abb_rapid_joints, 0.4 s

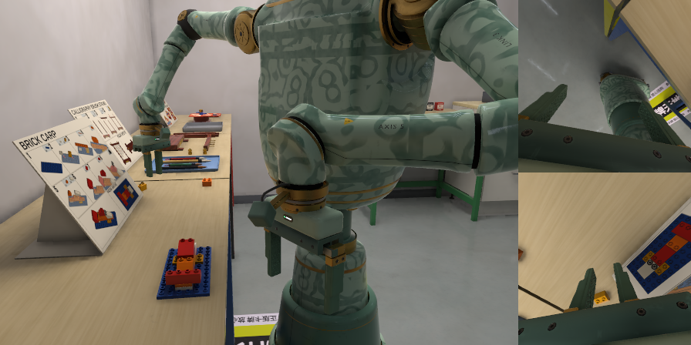R joints -6 102 -45 107 95 -42 -83, 234 -536 89, 0 -1 -100, 94 35 0, 28. L joints 39 57 -63 121 90 -106 92, 336 256 107, 0 0 -100, 0 -100 0, 110. Torso joints 451. Base. Camera 678 628 410, -57 -78 -26, -80 59 -2
T_ROB_R: MoveAbsJ [-5.7,101.7,-44.7,107.4,95.5,-41.5,-83.3], vmax, fine, tool0;
T_ROB_R: g_MoveTo 28.3;
T_ROB_L: MoveAbsJ [39.4,56.5,-62.8,120.9,90.3,-105.5,91.6], vmax, fine, tool0;
T_ROB_L: g_MoveTo 110.0;
Set_torso [451.5];
Set_base [0.0,0.0,0.0];

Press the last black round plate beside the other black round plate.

T_ROB_R: MoveAbsJ [-3.1,98.6,-48.7,82.7,124.7,-44.3,-88.0], vmax, fine, tool0;
T_ROB_L: MoveAbsJ [39.5,56.5,-62.8,120.9,90.3,-105.6,91.7], vmax, fine, tool0;
Set_base [-0.1,-0.1,0.0];
